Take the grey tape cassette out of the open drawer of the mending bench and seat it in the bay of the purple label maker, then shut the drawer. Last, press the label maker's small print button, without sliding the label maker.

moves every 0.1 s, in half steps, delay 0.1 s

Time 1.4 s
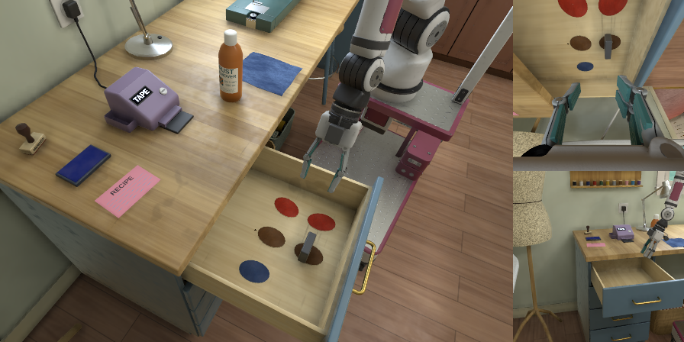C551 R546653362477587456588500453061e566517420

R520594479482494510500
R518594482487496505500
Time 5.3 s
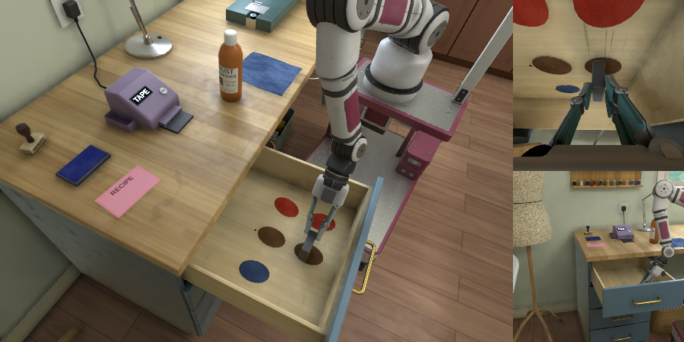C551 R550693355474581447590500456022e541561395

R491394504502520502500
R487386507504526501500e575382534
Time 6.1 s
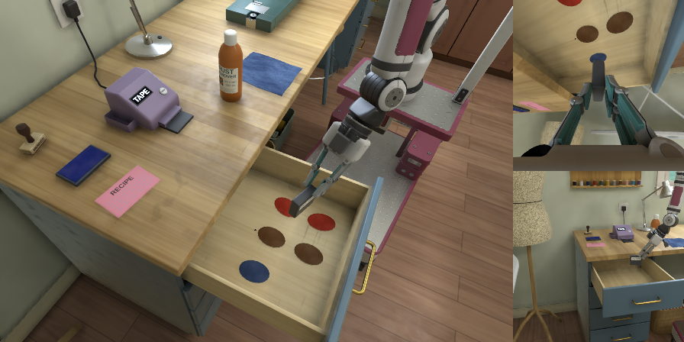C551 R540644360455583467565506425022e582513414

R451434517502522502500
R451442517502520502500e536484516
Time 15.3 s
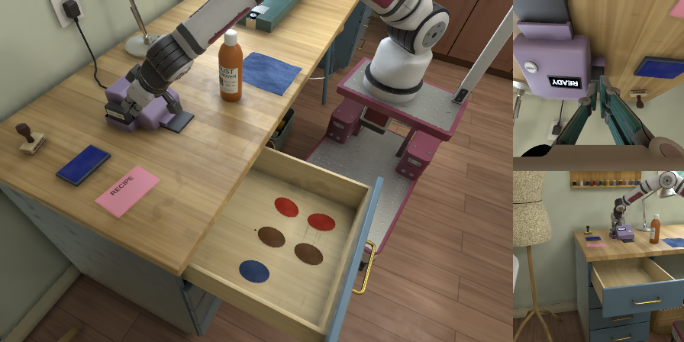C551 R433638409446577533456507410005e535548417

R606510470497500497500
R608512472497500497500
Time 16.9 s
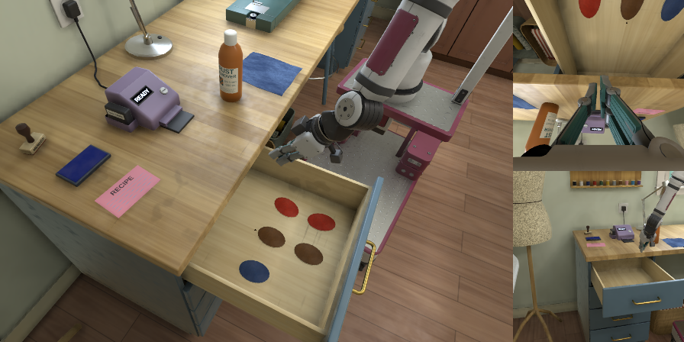C551 R529651381451583527456503410005e589523395

R604510471497500497500
R604512471497500497500e548502485
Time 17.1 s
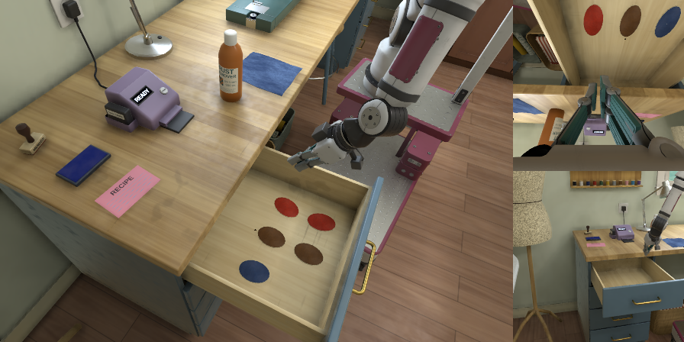C551 R540652377451583526456503410005e594522394

R605512473e550502485
R607512472497500497500e548506485
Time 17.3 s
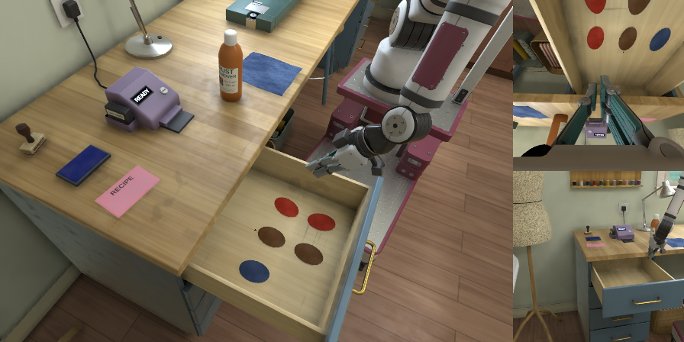C551 R552654374452584525457502410005e600523392

R605512473
R605512473497500497500
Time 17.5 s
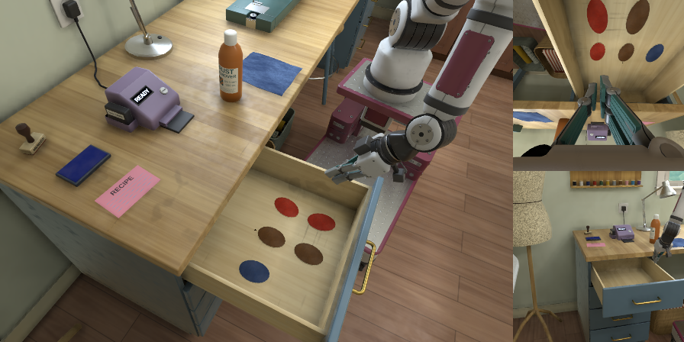C551 R561655372452584525457502410005e603523391

R602512471
R602510471497500497500
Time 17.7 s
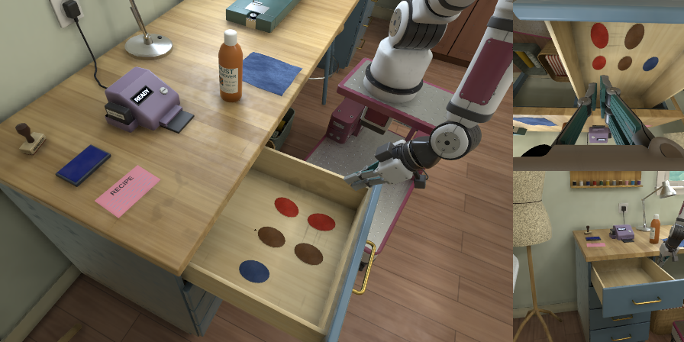C551 R575657367453585524457501410005e610525389

R605512473
R601518473498502498500e549520481
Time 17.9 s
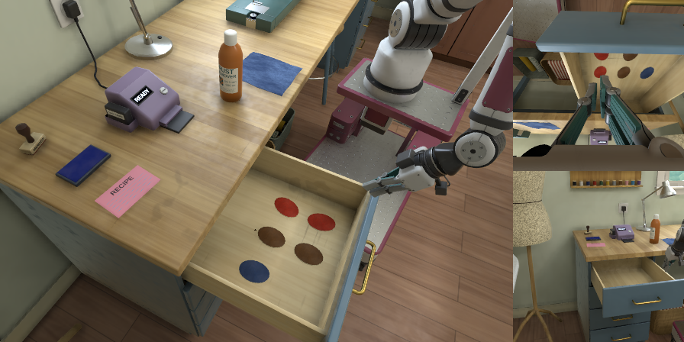C551 R584658365454586523457501410005e612525388

R597534474497502497500e553534472
R585550477497500497500
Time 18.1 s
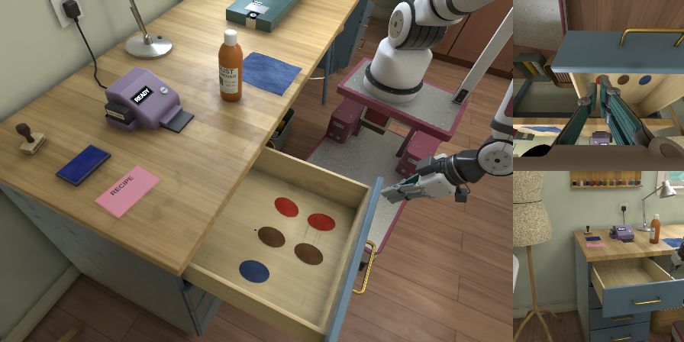C551 R597663361454586522456500410005e621530384

R557574487
R526592496
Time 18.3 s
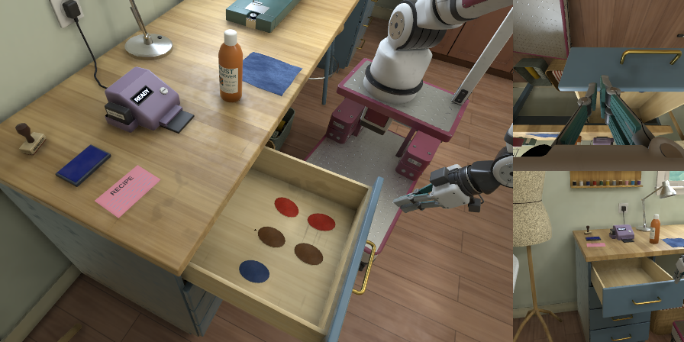C551 R604671359455586522456500410005e625536379

R501602504
R486598509e522580452
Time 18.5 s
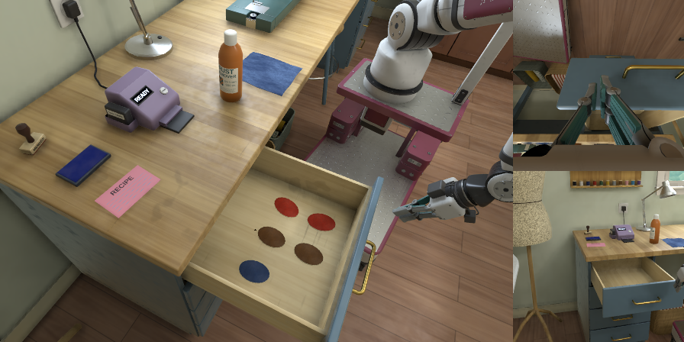C551 R605682359455586522456500410005e628545373

R474578514
R465550518
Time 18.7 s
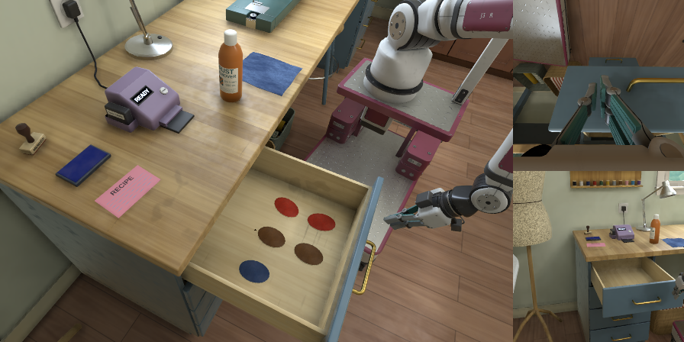C551 R603692360455586522456500410005e630553368

R461524519
R465504518
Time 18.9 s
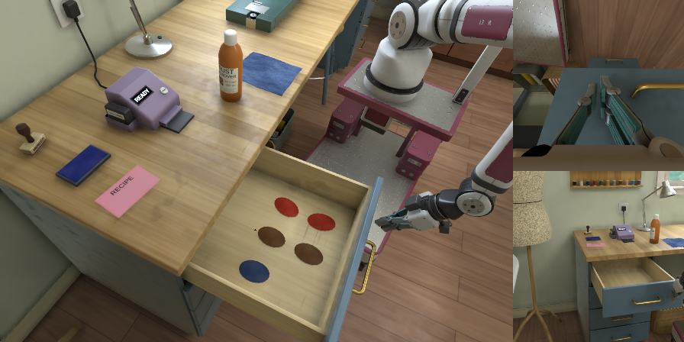C551 R599695362455586522456500410005e630555367

R467496518
R461496519500500502500
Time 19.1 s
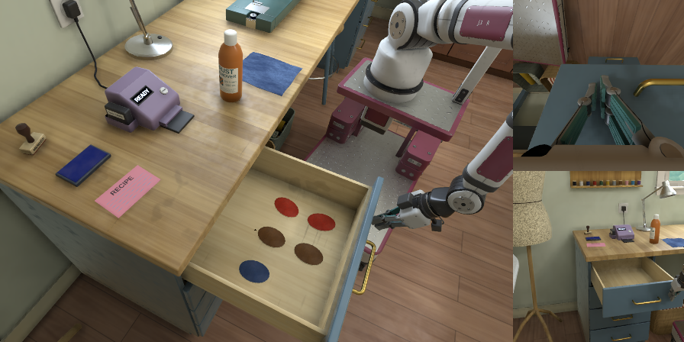C551 R595696364455587522457500410005e628556367

R441496530501500506500e497508497
R422496538502500508500e497510495
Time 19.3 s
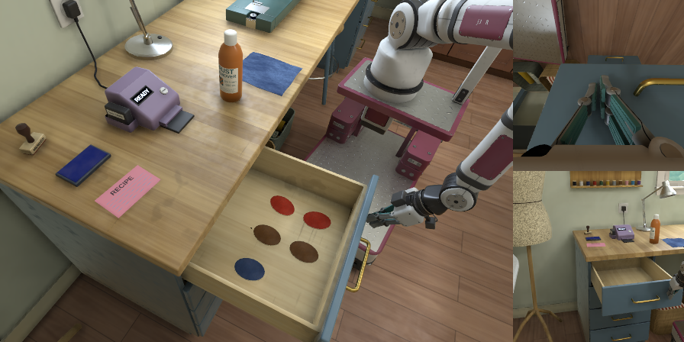C551 R589696367454586522457500410005e627556366

R410496545504500507500e494516491
R400498549504500507500e497526488
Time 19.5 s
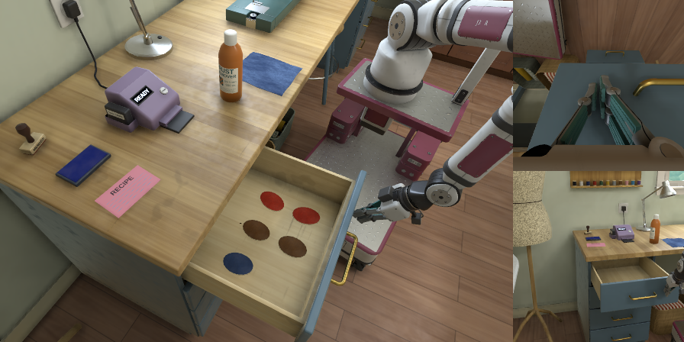C551 R580696371452585523457500410005e626558366

R396498550504500509500
R399498551504500509500
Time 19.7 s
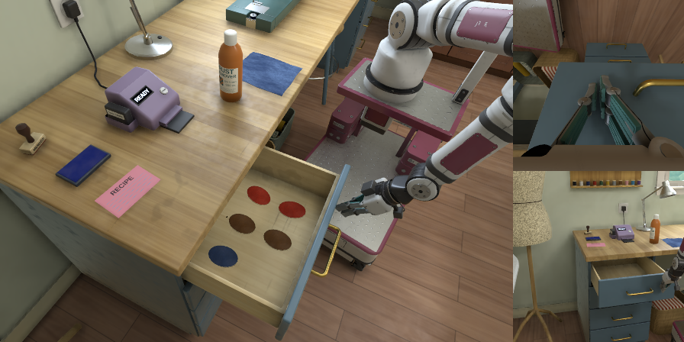C551 R572696375450583524457500410005e626559365

R397498552504500509500
R400498549502500510500
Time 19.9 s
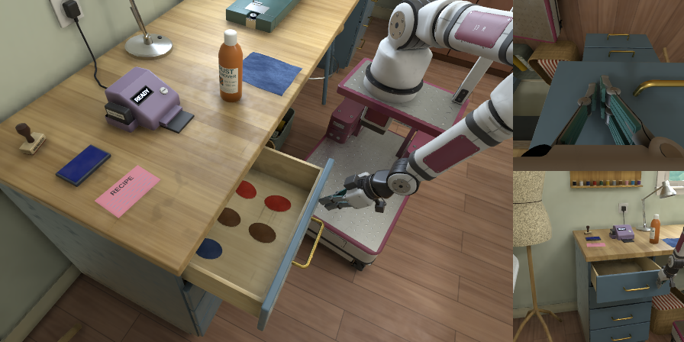C551 R560696381448582525457500410005e625563363

R402498548502500510500
R398496549504500509500
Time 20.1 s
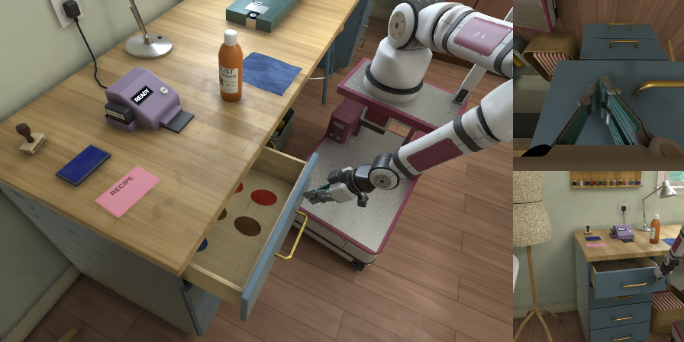C551 R550697386446580526457500410005e626569361

R398496549504500509500e506596482
R400498549502500510500
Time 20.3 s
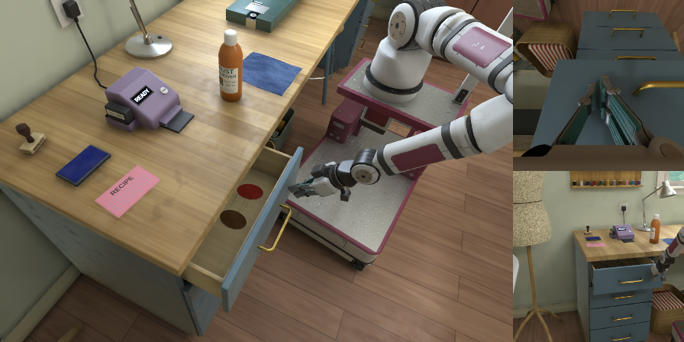C551 R539697391444578528456501410005e627578359

R402498546502500508500
R409498543501500506500
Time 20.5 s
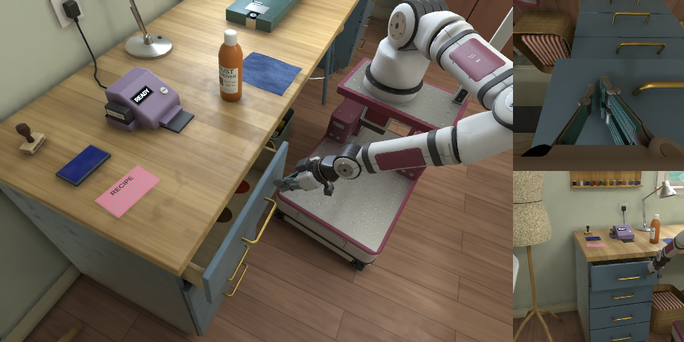C551 R528697397442576528456500410005e627590357

R426496537501500506500
R445496529
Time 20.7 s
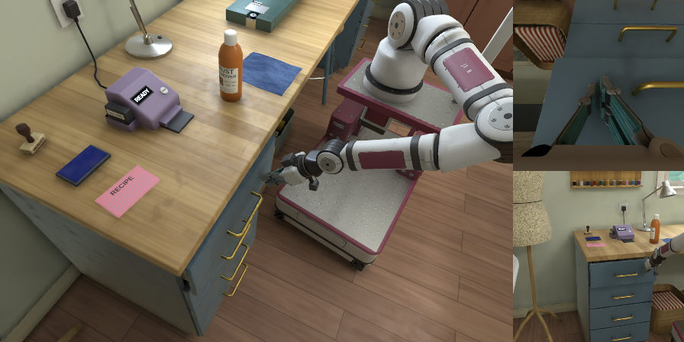C551 R518697401441575529456500410005e623599356

R463496518
R476498512
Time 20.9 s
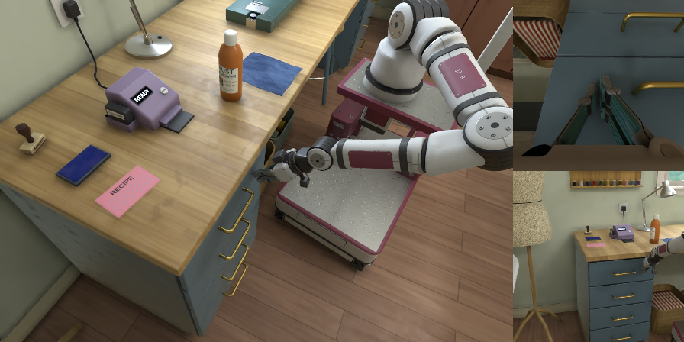C551 R514696403440574529457500410005e620605356

R497502503500500500500
hold
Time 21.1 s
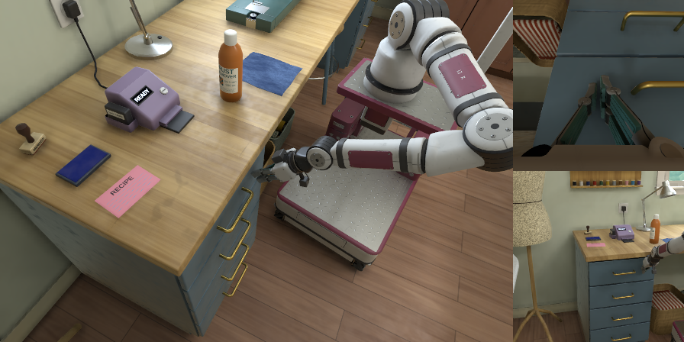C551 R513697404440574529457500410005e620605356

R500496502
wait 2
R526488490
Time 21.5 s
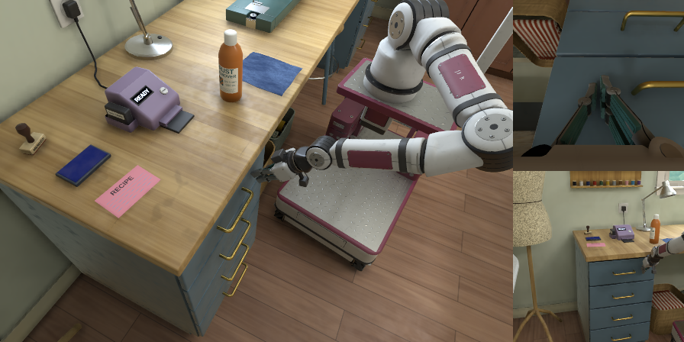C551 R513697404440575529457500410005e620605356

R552472478
R559448472
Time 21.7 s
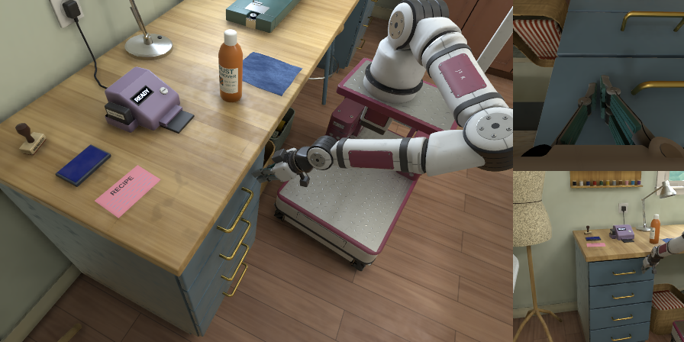C551 R515696403440574529457500410005e622603356

R550426477
R530408489
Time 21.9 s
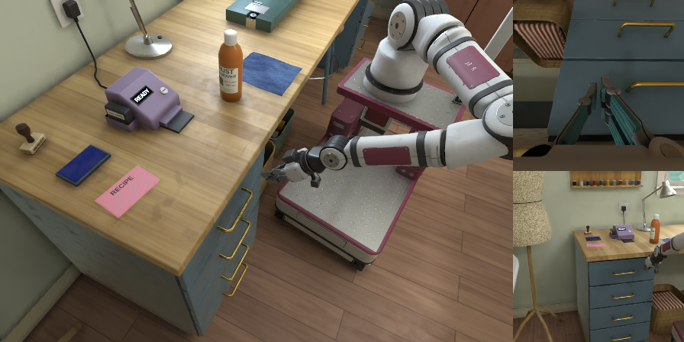C551 R523689399439574529457499410005e627586357

R510398498502502500500
R497396503e420308555
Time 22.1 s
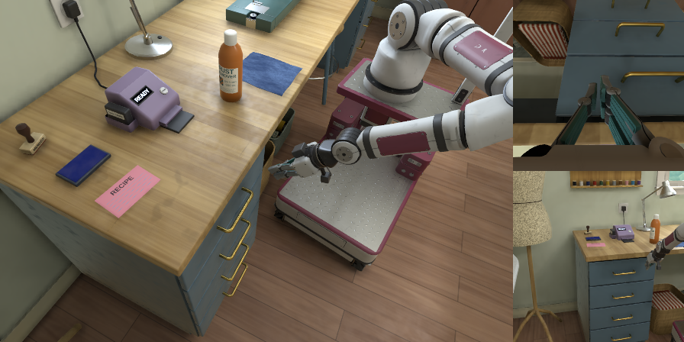C551 R526681397439574528457499410005e627579359

R493400506e426332574
R496398509e432346591
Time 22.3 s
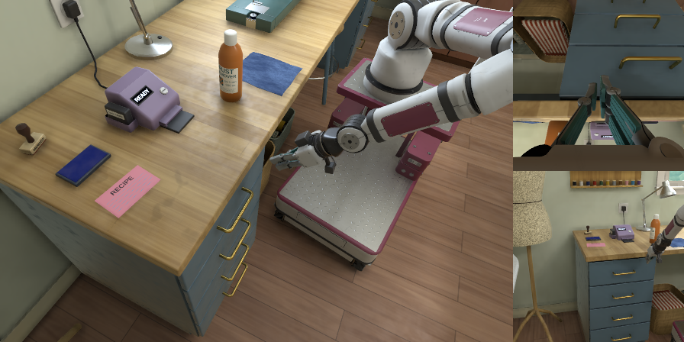C551 R526667397440574529456500410005e615549369

R493392506e438354610
R476402513
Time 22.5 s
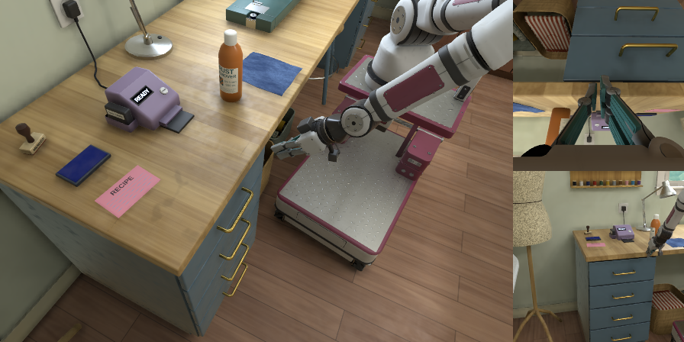C551 R525656398440574529456500410005e609533380

R455404528
R435428537
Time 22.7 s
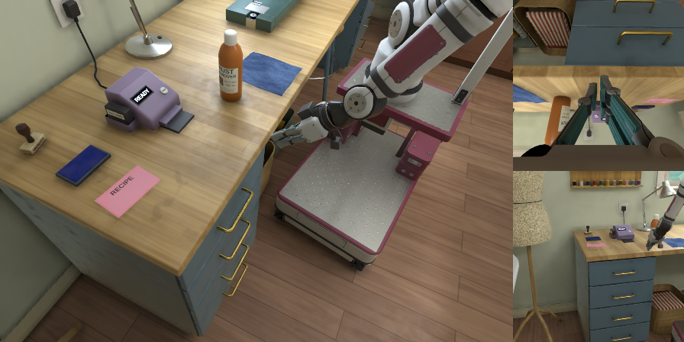C551 R523648399440574529456500410005e606526387

R420450545500500502500
R408466549e452498517
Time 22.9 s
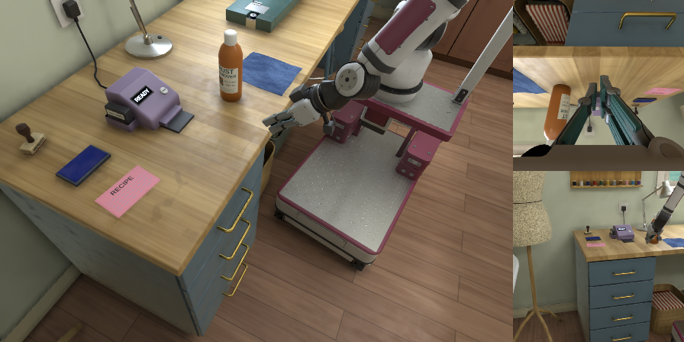C551 R517640403440574529456500410005e600520396

R405478550e448508503
R405486550e440516499
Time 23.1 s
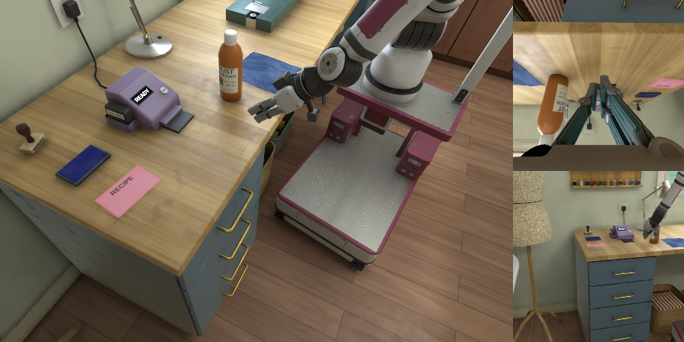C551 R506636408440574529456500410005e595519398

R405492552
R405496552500500502500
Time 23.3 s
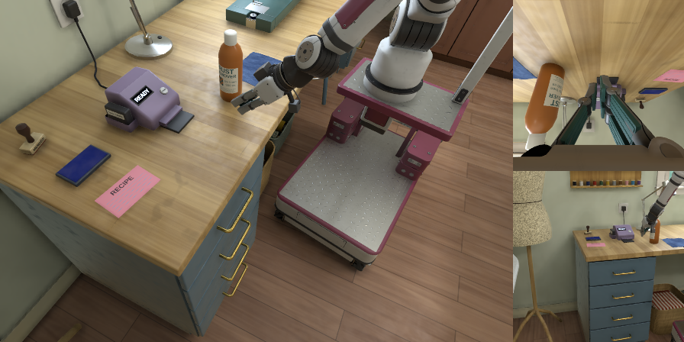C551 R493635415440574530456500410005e584521399

R405496550
R405496550
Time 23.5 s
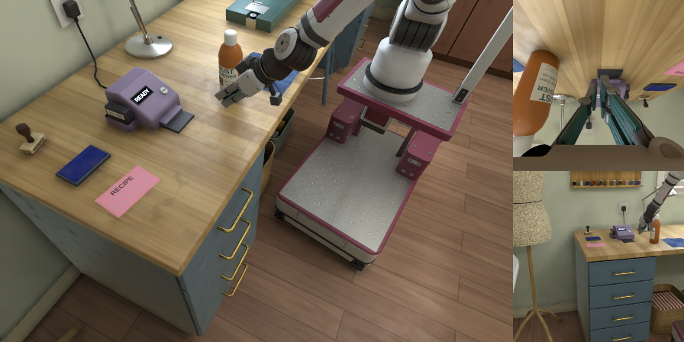C551 R485635419440574530456500410005e580522400

R405494550e427520531
R405494550e426522537
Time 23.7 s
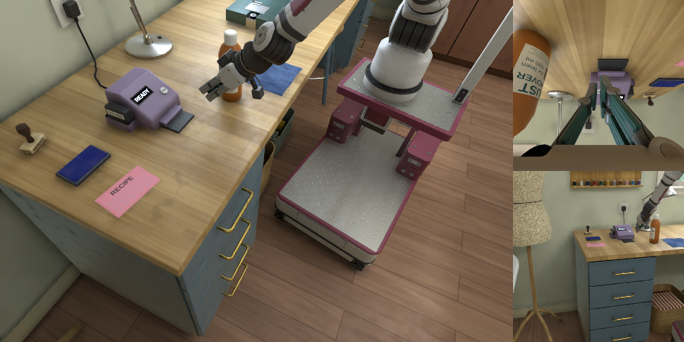C551 R474635425440574530456501410005e571524403

R403496552500500502500e425520549
R409498551
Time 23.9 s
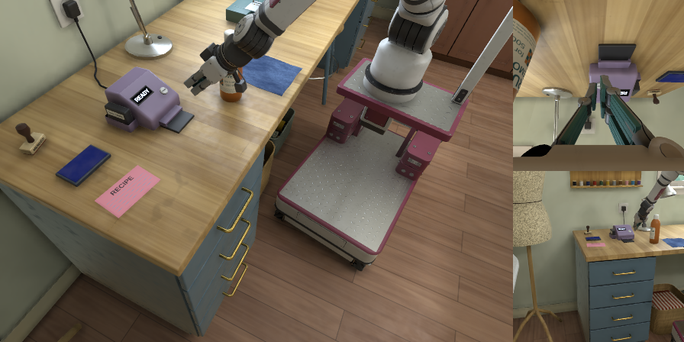C551 R461635432440574530456501410005e558527411

R415506543
R434512533
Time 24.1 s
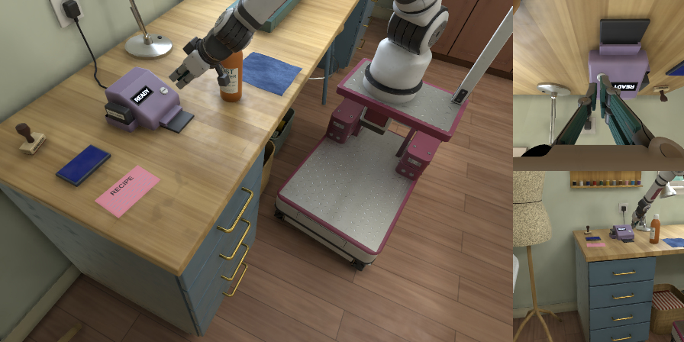C551 R451635438440574531455501410005e551530417

R456520524
R476516512
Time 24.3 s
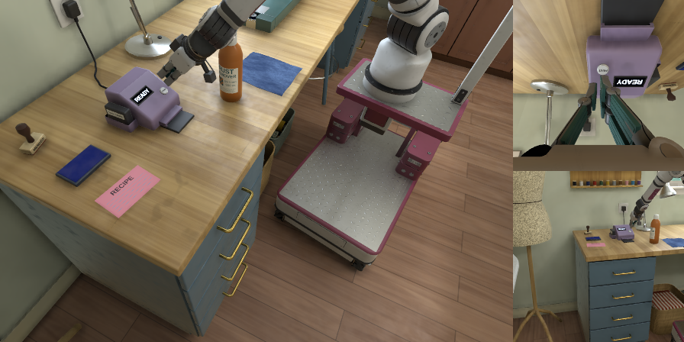C551 R446637441440574531455501411005e548531419

hold
hold
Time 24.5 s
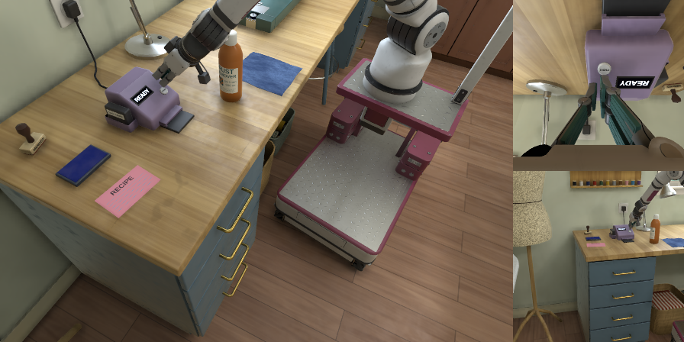C551 R442639442440574530455501410005e545534420

hold
R502498500
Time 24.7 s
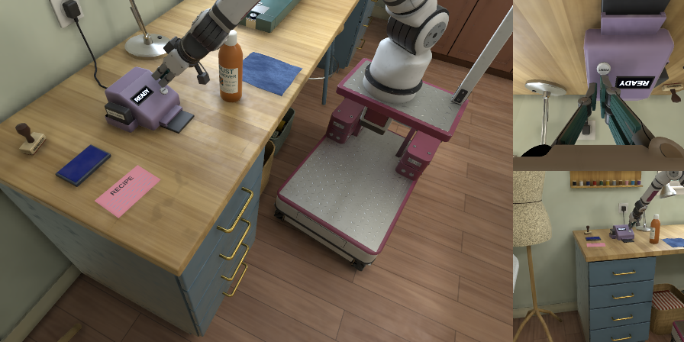C551 R442639442439573530456500410005e545534420

hold
hold
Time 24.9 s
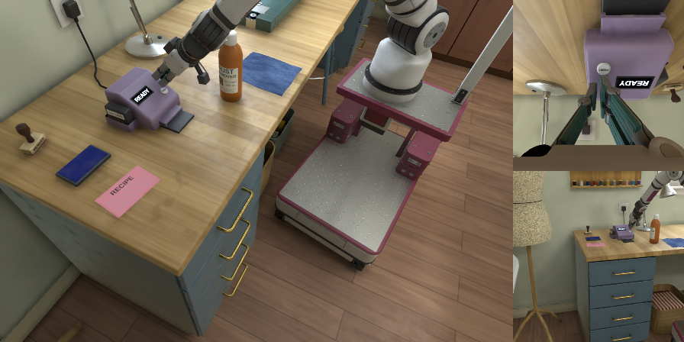C551 R442639442439573530456500410005e545534420

R502496500
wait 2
R502498500
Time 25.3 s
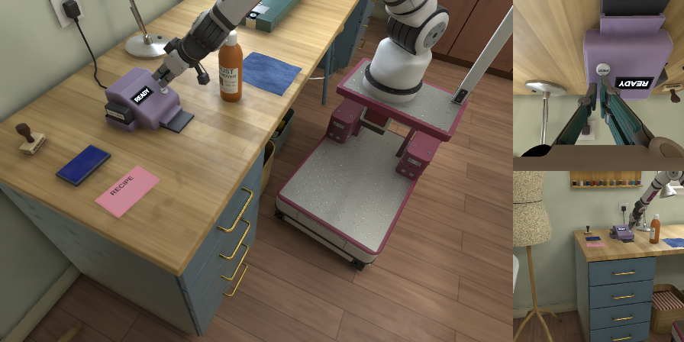C551 R442639442439573530456500410005e545534420

R504508499
R506518499
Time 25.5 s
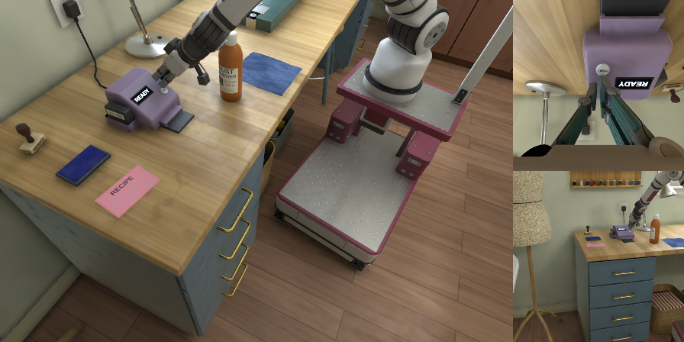C551 R443640442439573530456500410005e545535419

R504518499
R502514502
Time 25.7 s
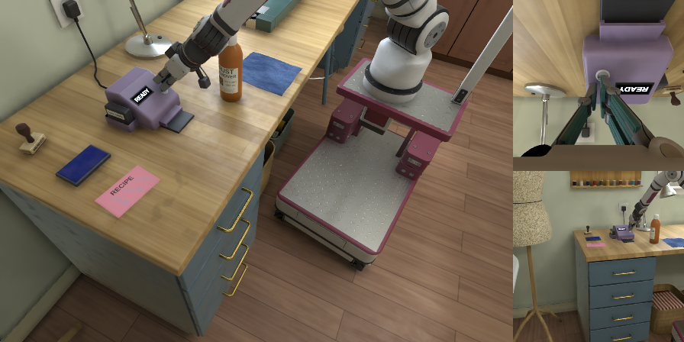C551 R443642441439573530456500410005e544536417

R504516501
R504518499
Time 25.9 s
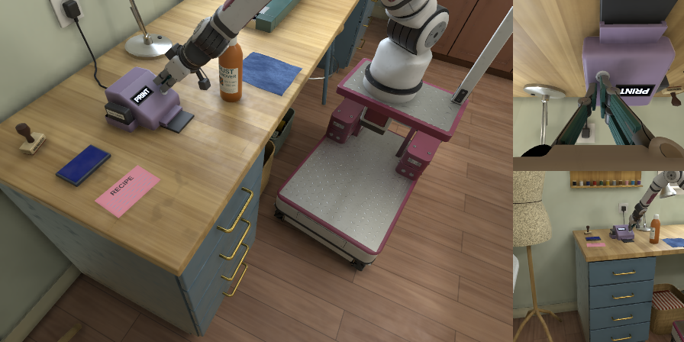C551 R443643442438573530456500410005e544538415

hold
hold
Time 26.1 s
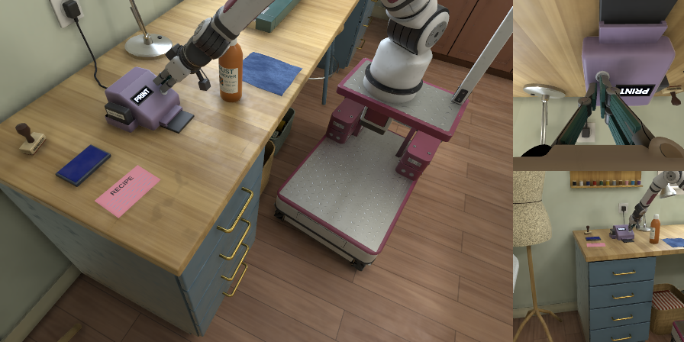C551 R443643441438573530456500410004e544538414

hold
R504498501
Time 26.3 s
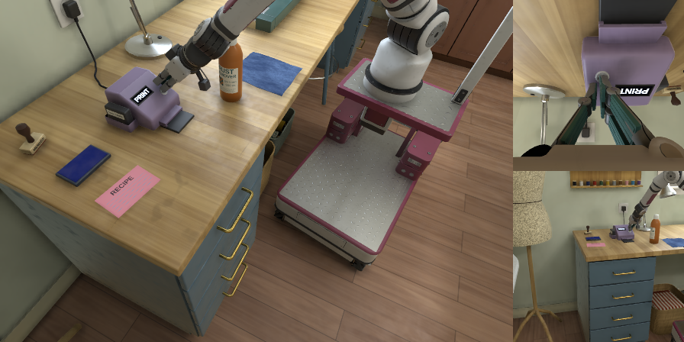C551 R443643441438573530456500410004e544538414

R506480501
R510456500e516468525
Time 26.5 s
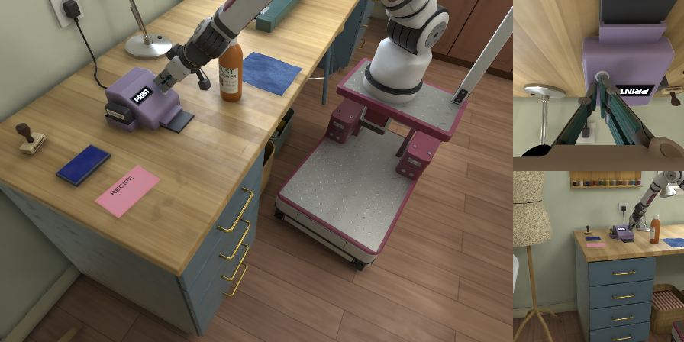C551 R443642441439573530456500410005e545536417

R516440497500500500540e529456528
R530436487500500500540e538452524
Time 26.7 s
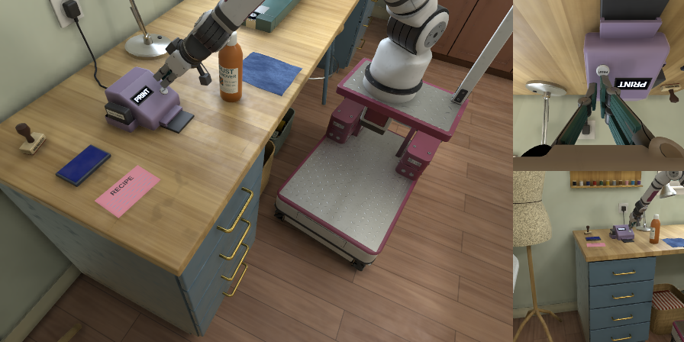C551 R444637441439573530456500410005e546534418

R539444483500500500540
R539458481500500500540
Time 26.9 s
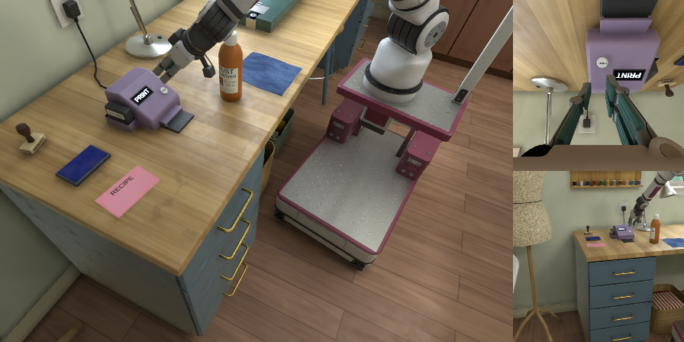C551 R448631439439573530456500410037e550529421

R532474487500500500532
R519486492
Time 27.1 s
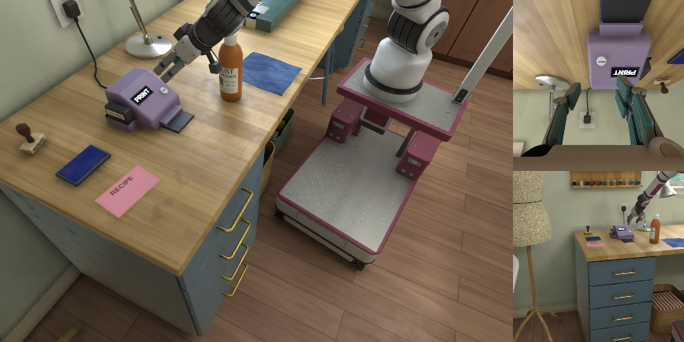C551 R452627437439573530456500410080e556523421

hold
hold
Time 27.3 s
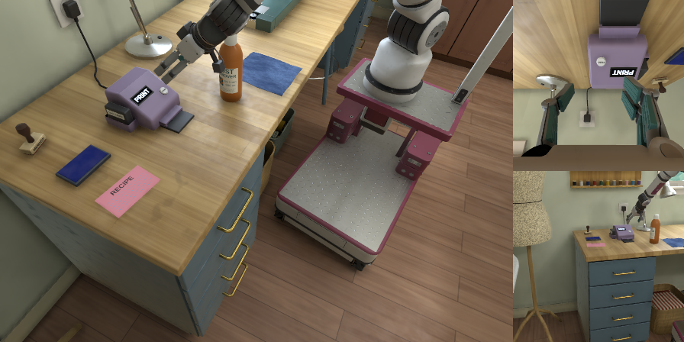C551 R453626436439573530456500410080e557523421

hold
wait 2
R500496502
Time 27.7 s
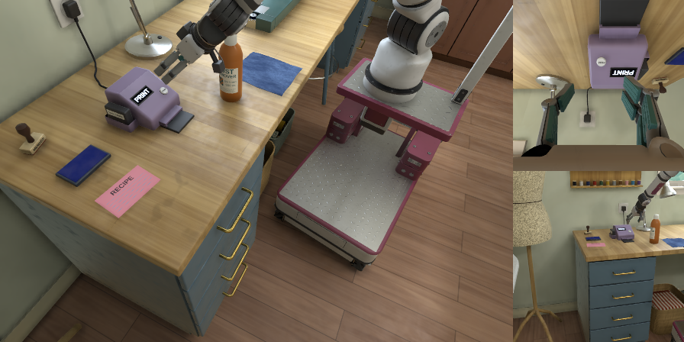C551 R453626437439573530456500410080e557523421

hold
hold
